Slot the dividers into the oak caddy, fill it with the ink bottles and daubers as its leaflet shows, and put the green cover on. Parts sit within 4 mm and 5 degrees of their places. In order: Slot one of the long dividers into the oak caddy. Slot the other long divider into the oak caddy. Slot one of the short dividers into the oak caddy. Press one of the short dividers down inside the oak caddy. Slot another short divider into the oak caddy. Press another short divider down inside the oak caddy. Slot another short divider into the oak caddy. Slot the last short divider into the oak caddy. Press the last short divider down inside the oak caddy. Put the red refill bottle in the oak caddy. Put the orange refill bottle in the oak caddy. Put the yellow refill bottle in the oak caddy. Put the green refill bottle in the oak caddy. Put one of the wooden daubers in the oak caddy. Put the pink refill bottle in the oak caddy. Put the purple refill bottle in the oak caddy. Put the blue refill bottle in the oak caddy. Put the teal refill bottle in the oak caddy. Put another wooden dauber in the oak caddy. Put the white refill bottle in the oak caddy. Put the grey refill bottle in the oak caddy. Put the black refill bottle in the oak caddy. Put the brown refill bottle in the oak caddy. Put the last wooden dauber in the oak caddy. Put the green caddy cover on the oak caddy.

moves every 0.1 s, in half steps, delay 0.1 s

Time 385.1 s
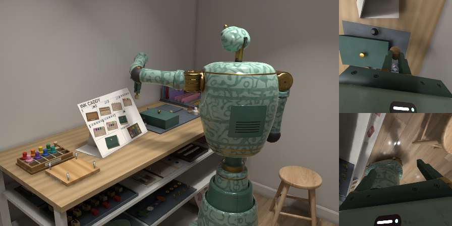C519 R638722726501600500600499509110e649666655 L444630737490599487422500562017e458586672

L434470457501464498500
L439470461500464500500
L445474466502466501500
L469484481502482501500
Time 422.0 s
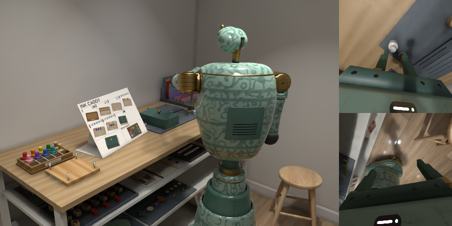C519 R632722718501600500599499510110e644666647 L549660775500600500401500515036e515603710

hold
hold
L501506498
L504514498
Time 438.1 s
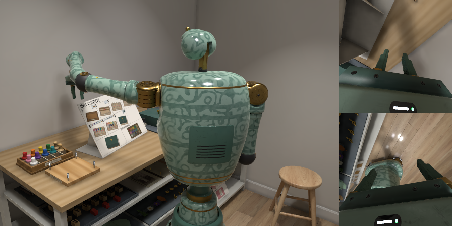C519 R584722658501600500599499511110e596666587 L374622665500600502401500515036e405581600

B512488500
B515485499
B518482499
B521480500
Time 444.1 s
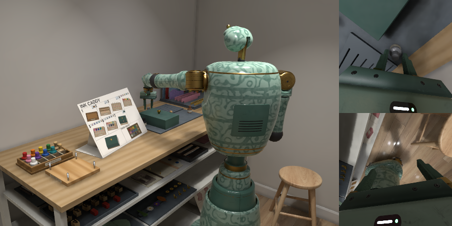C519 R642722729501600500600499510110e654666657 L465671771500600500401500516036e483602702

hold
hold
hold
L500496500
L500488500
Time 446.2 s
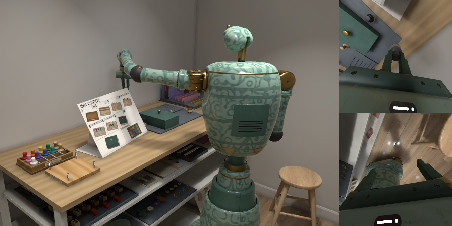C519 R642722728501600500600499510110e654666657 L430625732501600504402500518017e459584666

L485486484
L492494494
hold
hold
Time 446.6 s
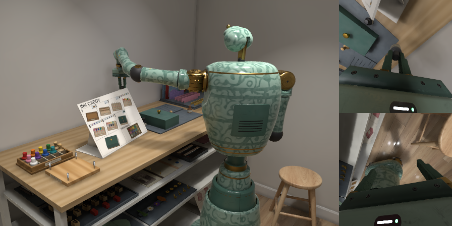C519 R642722728501600500600499510110e654666657 L427623729501600504402501518017e459584664

L501498498
L501498498
B498502500
B495506500
B491510500
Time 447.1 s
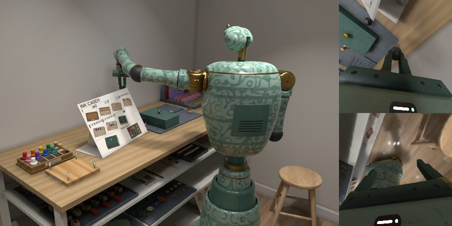C519 R642722728501600500600499510110e653666656 L426623729501600504402500518017e458584663

B487514500
B483517500
B480521500
B477524500
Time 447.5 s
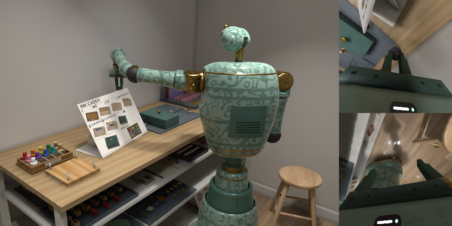C519 R636722721501600500600499510110e646666649 L421623722501600504402500518017e452584656

B474527499
B472529500
B470531500
B469533500
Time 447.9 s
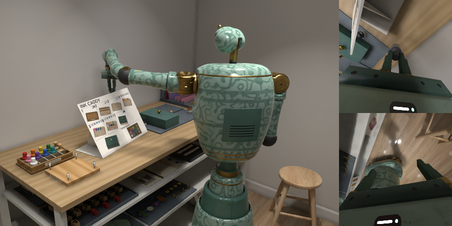C519 R627722710501600500600499510110e638666639 L411623711501600504402500518017e444584646

B469533500
B468533500
B468533499
B470532499
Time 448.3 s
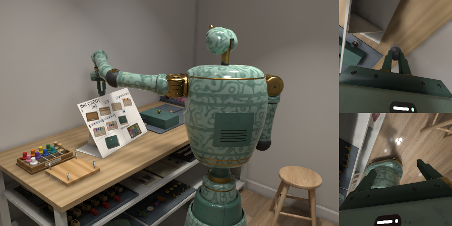C519 R614722695501600500600499510110e625666624 L399623697501600504402501518017e431584631

B471531500
B473528500
B475526500
B477524500
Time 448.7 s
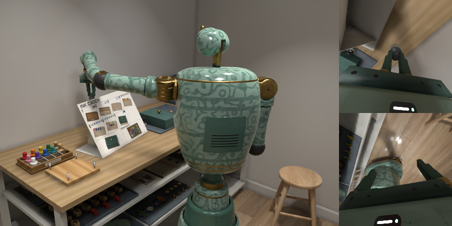C519 R601722680501600500600499509110e611666607 L385623681501600504402501518017e417584615

B480520500
B484517500
B488513500
B491509500
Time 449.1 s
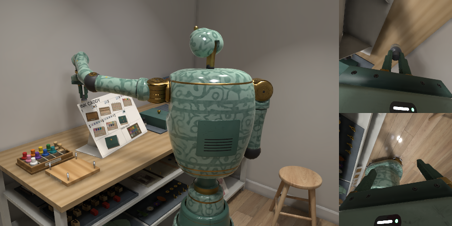C519 R593722671501600500600499509110e604666600 L378623672501600504402501518017e410584607

B495505500
hold
hold
hold
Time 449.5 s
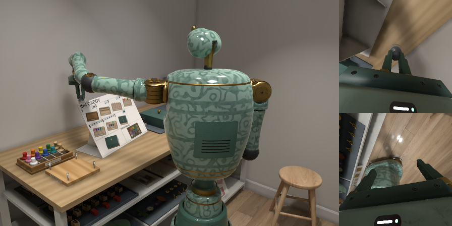C519 R592722669501600500600499509110e603666598 L376623671501600504402501518017e409584606

hold
hold
L498500490
L494502479503500500500
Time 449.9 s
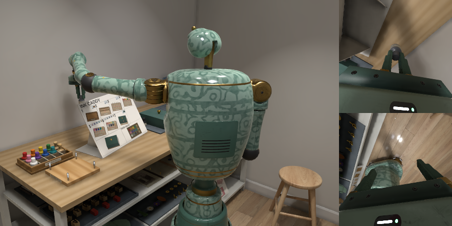C519 R592722669501600500600499509110e603666598 L376623670501600504402500518017e408584605

L487506460
L480508441504502498500
L474512423506502500500
L469516410506502500500
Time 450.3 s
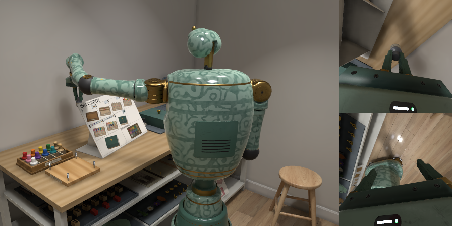C519 R592722669501600500600499509110e603666598 L374624663501600506402500518017e407585597

L468520405
L467522403
L467520403
L466520401
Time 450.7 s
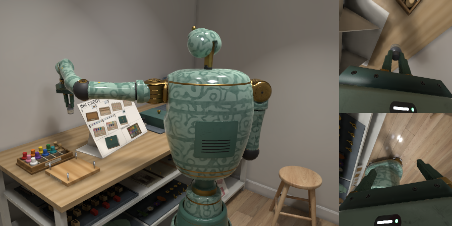C519 R592722669501600500600499509110e603666598 L366629640502600509402500519017e407586576

L468520399497498500500e509510440
L468520402e512510449
L469522403494498500500e515506452
L472526400493498502500e513504454
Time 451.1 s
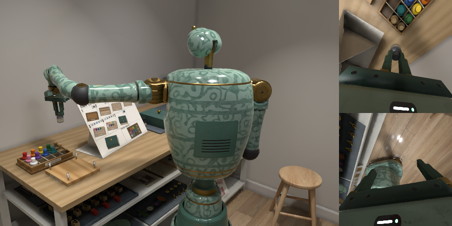C519 R592722669501600500600499509110e603666598 L360633622502600508402500519017e409587566

L479526401494498500500e516506453
L483526396496498502500e517510452
L485524398495498503500e519512453
L486524402493498502500e523510457
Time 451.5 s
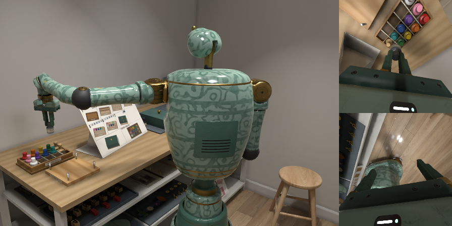C519 R592722669501600500600499509110e603665598 L354639597500600504401500517017e414590553

L490530407494498500500e520510464
L491536418496498502500e519516469
L494540445496498502500e510516482
L497542469e508518491
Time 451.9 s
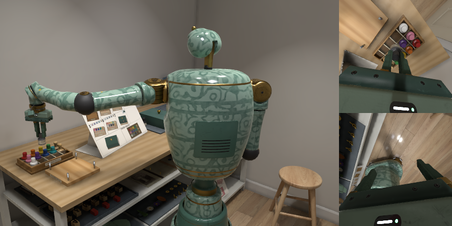C519 R592722669501600500600499509110e603666598 L352647578499600500401499516017e417593547

L499534489e501514498
L500520497e499510502
L500508500
hold
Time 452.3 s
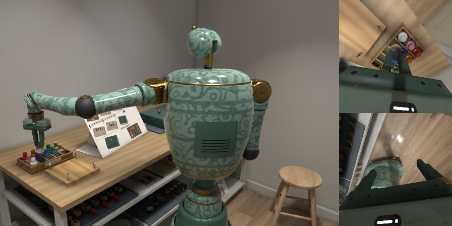C519 R592722669501600500600499509110e603666598 L351653576499600499401500515017e418595546

hold
L503508503
L503520505503500500500
L503534505
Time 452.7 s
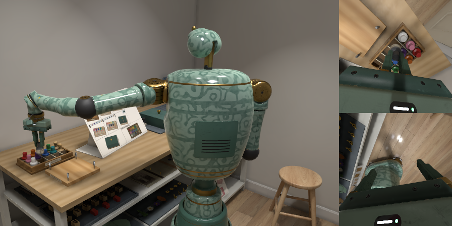C519 R592722669501600500600499509110e603666598 L352655576499600500401499515017e418596546

L502544504
L500542503
L500534500
L501528498
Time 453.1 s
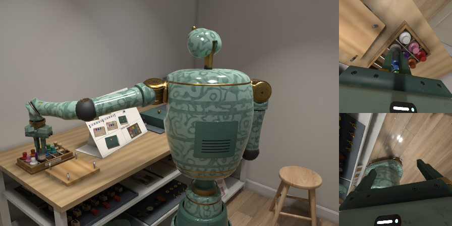C519 R592722669501600500600499509110e603666598 L352663577500600500401500515017e418598547

L501528498
L500524500
L500518500
L500508500
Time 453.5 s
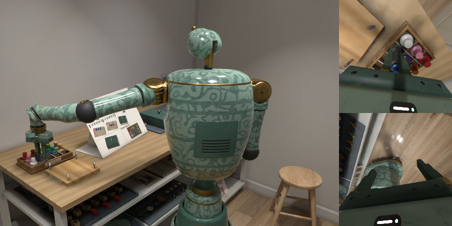C519 R592722669501600500600499509110e603666598 L352669577500600500401499515017e417600549

hold
hold
L500502500500500500510
hold
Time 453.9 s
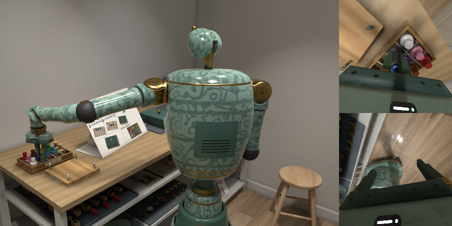C519 R592722669501600500600499509110e603666598 L352670577500600500401499515018e417600549

hold
hold
hold
L501488498e504504495
L501476498
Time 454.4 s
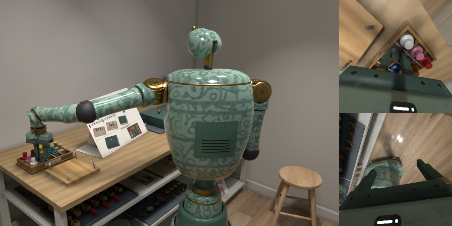C519 R592722669501600500600499509110e603666598 L352670577499600500401499515027e417601549

L504460501
L513444503499500502509
L536430510497504500500
L558424515494506500500
